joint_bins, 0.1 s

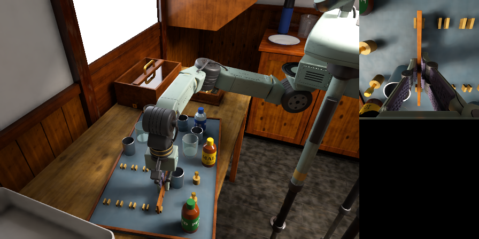R joints -30 105 -89 75 -75 94 -8, 445 557 39, 0 0 -100, 91 41 0, 5. Torso joints 584. Base. Camera 120 952 665, 45 -67 -59, -83 -55 -1

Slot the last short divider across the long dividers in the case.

127 130 130 126 130 131 127 0 128 128 128 128
